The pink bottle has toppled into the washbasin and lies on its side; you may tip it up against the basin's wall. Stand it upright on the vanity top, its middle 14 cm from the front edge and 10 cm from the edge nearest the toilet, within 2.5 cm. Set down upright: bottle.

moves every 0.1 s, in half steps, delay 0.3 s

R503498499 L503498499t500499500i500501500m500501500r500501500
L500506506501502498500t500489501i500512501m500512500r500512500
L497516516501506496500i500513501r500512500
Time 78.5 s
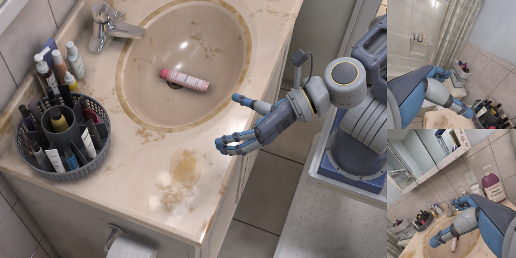C559 R556736527444515418417501556080t513490603i518589604m503590605r489590602e621682490 L512716384411534531532496595081t513510603i518411604m503411605r489410602e623690446

L490530528507510492500t500493500i500506500m500511500r500510500
L485542542510514489500t500495500i500503500
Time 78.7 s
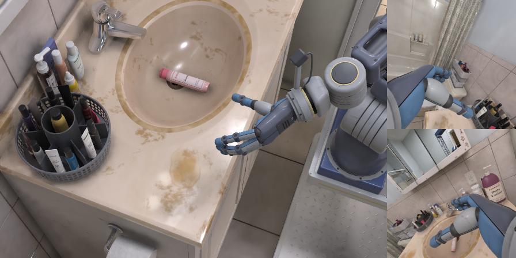C559 R556736527444515418417501556080t513490603i518589604m503590605r489590602e622682490 L512717385412534532532496595080t513507604i518415605m503414605r489413602e623690447

L482550551514518484500t500489501i500506501r500502500
L478554556517522481500t500497500i500501500
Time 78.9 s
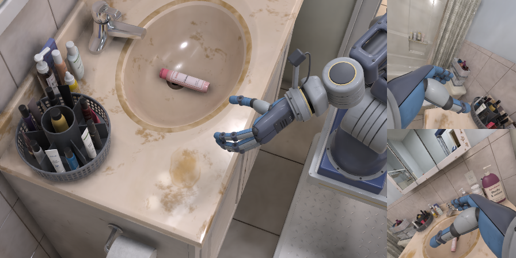C559 R556736527444515418417501556080t513490603i518589604m503590605r489590602e622682490 L511720388414536536536493593065t513500604i518423605m503422605r489422602e623689446

L476554557521522478500i500500499
L478554558521522476500t500504500
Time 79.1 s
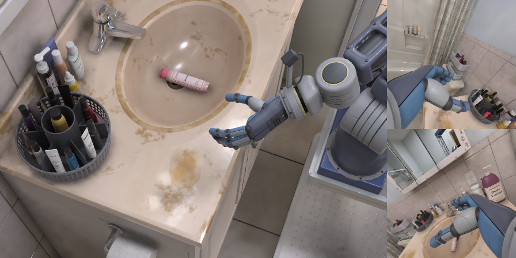C559 R556736527444515418417501556080t513490603i518589604m503590605r489590602e622682490 L510724392417538541539488591062t513499604i518423605m503424605r490423602e623689445

L478552558519522475500t500502500i500499500
L475552559516522474500
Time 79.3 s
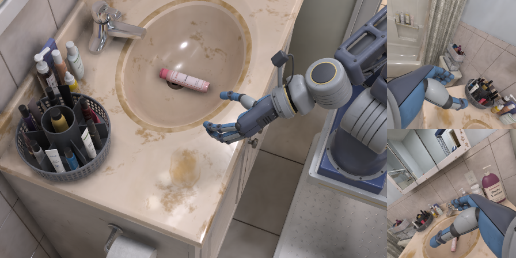C559 R556736527444515418417501556080t513490603i518589604m503590605r489590602e622682490 L506732400426542553547476585058t513495605i518425605m503424605r490423602e620687441

L473550558514522473500
L473550560512520470500
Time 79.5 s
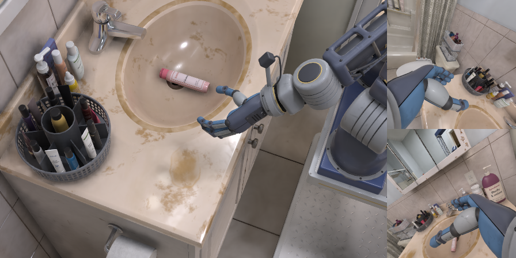C559 R556736527444515418417501556080t513490603i518589604m503590605r489590602e622682490 L504738407435544561551465579060t513497605i518424605m503424605r490423602e616685438

L474552563511520470500
L473554565509520469500
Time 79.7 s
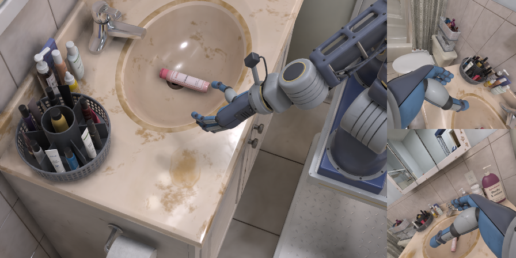C559 R556736527444515418417501556080t513490603i518589604m503590605r489590602e622682490 L501744414445547569553456573060t513497605i518424605m503424605r490423602e611683434

L470556568507518468500
L469558570503518467500
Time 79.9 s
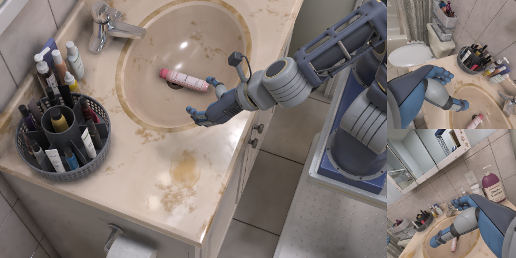C559 R556736527444515418417501556080t513490603i518589604m503590605r489590602e622682490 L499750421456550574552447567060t513497605i518424605m503424605r490423602e605682429

L470560574500518468500
L469564576496516469500
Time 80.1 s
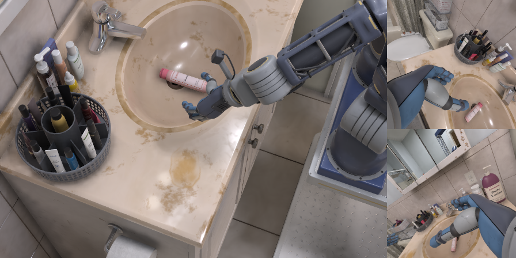C559 R556736527444515418417501556080t513490603i518589604m503590605r489590602e622682490 L496756429468553578550439562060t513497605i518424605m503424605r490423602e597681423

L470566579491514471500
L470568579487512472500
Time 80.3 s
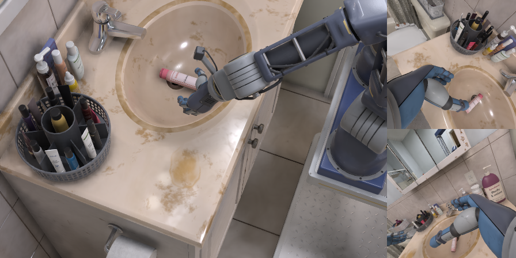C559 R556736527444515418417501556080t513490603i518589604m503590605r489590602e622682490 L493763437480556580546433558060t513497605i518424605m503424605r490423602e588682414

L474570576483508475500
L476572574479506480500
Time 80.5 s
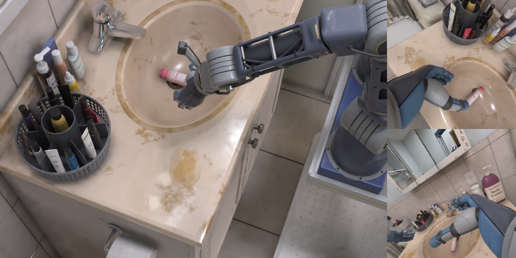C559 R556736527444515418417501556080t513490603i518589604m503590605r489590602e622682490 L489770446491560580542430558060t513497605i518424605m503424605r490423602e576684408

L479574573476506485500
L481576572474504489500
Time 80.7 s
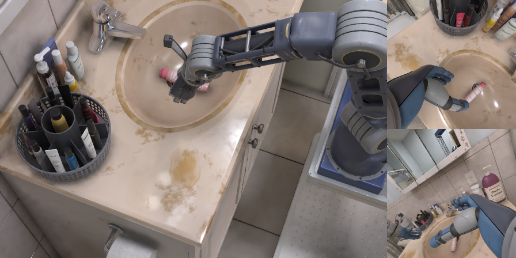C559 R556736527444515418418501557080t513490603i518589604m503590605r489590602e622682490 L487776452498564577538429559060t513497605i518424605m503424605r490423602e570686408

L486580571471502492500e426550572
L489582568470502496500
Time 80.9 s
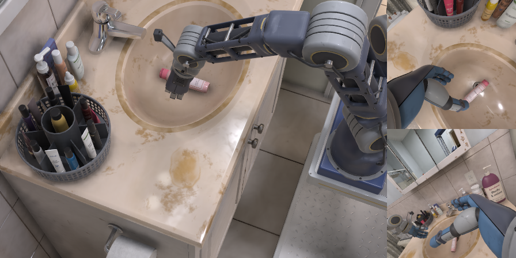C559 R556736527444515418418501557080t513490603i518589604m503590605r489590602e622682490 L484787462506571570534433566060t513497605i518424605m503424605r490423602e554693414

L492580559470500500500
L498574548473500503500
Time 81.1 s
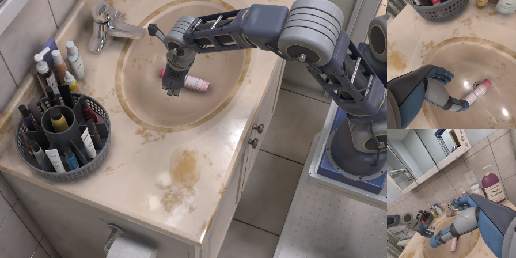C559 R556736527444515418418501557080t513490603i518589604m503590605r489590602e622682490 L482796469509578562532439572060t513497605i518424605m503424605r490423602e546699422

L503562535482500502500
L504550525490500499500
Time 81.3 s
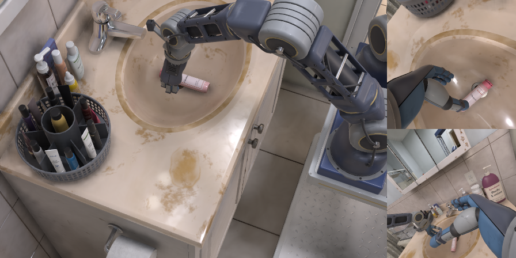C559 R556736527444515418418501557080t513490603i518589604m503590605r489590602e622682490 L481805476510585552532447579060t513497605i518424605m503424605r490423602e540704431

L503534516494502498500
L503522510
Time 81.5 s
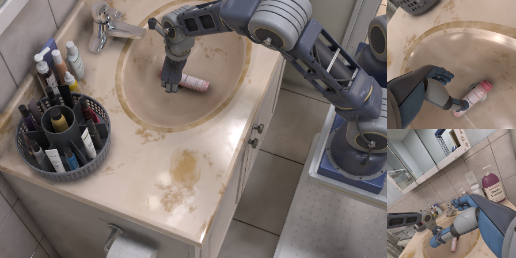C559 R556736527444515418417501556080t513490603i518589604m503590605r489590602e622682490 L481813480510588546533454582060t513497605i518424605m503424605r490423602e537709438

L501510503
hold
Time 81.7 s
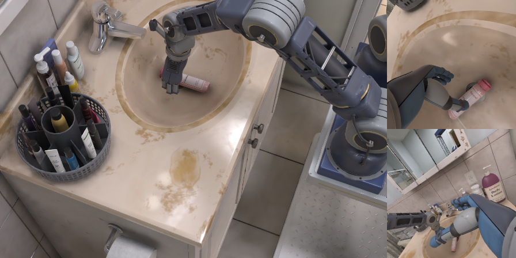C559 R556736527444515418417501556080t513490603i518589604m503590605r489590602e622682490 L482817482511589544533455583060t513497605i518424605m503424605r490423602e536712442

hold
hold
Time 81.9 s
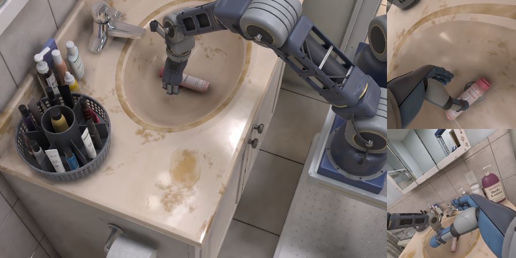C559 R556736527444515418417501556080t513490603i518589604m503590605r489590602e622682490 L482819482511589543533456583060t513497605i518424605m503424605r490423602e535713442

hold
hold
L503496499
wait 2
L503500499t500499500i500501500m500501500r500501500
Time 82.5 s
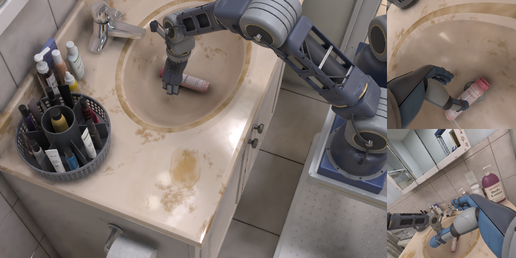C559 R556736527444515418417501556080t513490603i518589604m503590605r489590602e622682490 L482818482511589544533455583060t513497605i518424605m503424605r490423602e535713442

L504514506t500496500i500505500m500505500r500505500
L508530513
L510540518t500496500i500505500m500505500r500505500
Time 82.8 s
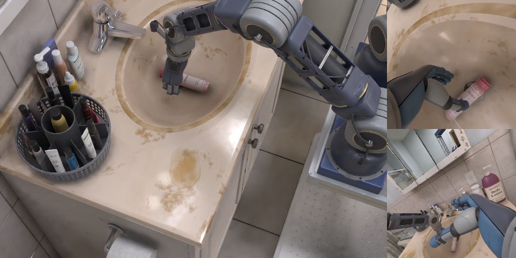C559 R556736527444515418417501556080t513490603i518589604m503590605r489590602e622682490 L482818482511589544533455583060t513497605i518424605m503424605r490423602e535713442

L510544520t500496500i500505500m500505500r500505500
L509538518t500496500i500505500m500505500r500505500e488524517
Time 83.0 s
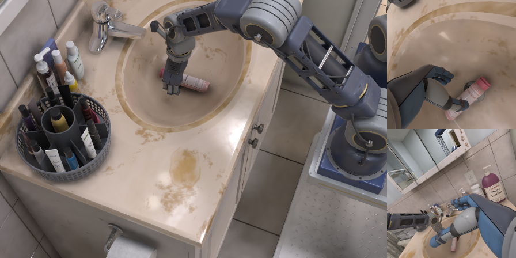C559 R556736527444515418417501556080t513490603i518589604m503590605r489590602e622682490 L482821483511589544533455583055t513495605i518427605m503427605r490426602e534714444

L506526513t500496500i500505500m500505500r500505500e490518509
L504516508501500503500t500496500i500505500m500505500r500505500
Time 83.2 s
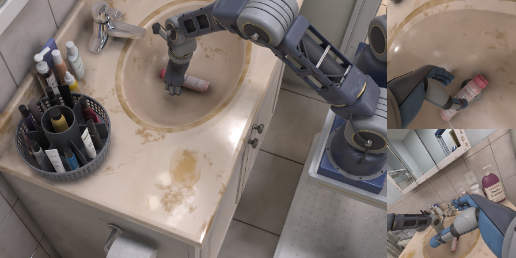C559 R556736527444515418417501556080t513490603i518589604m503590605r489590602e622682490 L483825485511589544533455583051t513493605i518429605m503430605r490429602e533717447

L502510505t500496500i500505500m500505500r500505500
L502506501500500500500t500496500i500505500m500505500r500505500
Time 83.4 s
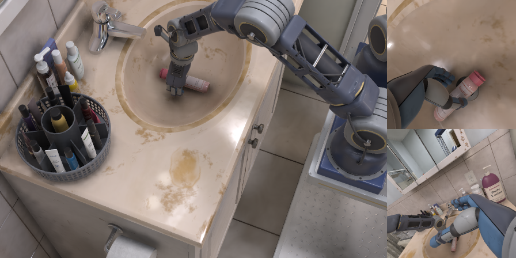C559 R556736527444515418417501556080t513490603i518589604m503590605r489590602e622682490 L484829487511589544533455583045t513491605i518433605m504433605r490432602e532719448

L502502501t500496500i500505500m500505500r500505500
Lt500501500i500505500m500505500r500505500
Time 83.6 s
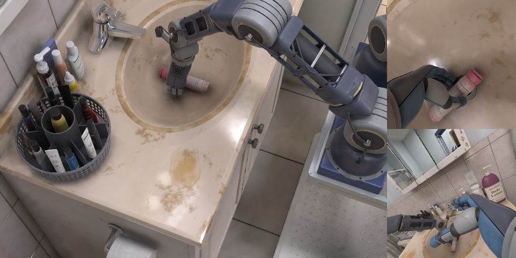C559 R556736527444515418417501556080t513490603i518589604m503590605r489590602e622682490 L484831488510589544534455583040t513488605i518436605m504436605r490435602e532720449

Li500505500m500505500r500505500
L501500498i500505500m500505500r500505500
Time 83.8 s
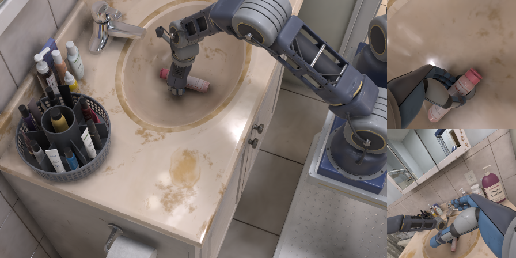C559 R556736527444515418417501556080t513490603i518589604m503590605r489590602e622682490 L484832488510589544534455583036t513488605i518439605m504439605r490438602e532720449

Li500505500m500505500r500505500
Lt500499500i500506500m500506500r500505500
